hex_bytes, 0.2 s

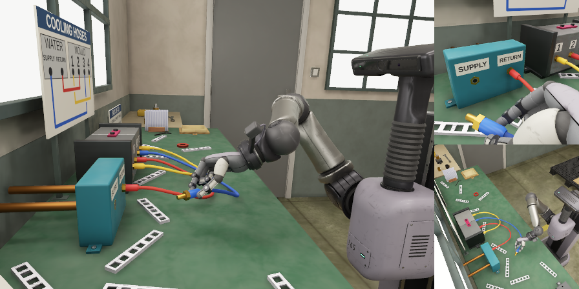R -32 225 551, -52 67 -53, -72 -1 69, 5, tips 13 26 104, 13 50 106, 6 38 52, -9 36 47. Base. Camera 1184, 1 23 97, 100 -4 0

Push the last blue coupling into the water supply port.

85E9198DE6A47EC933FFF800800800800800800800800800800800800800800800
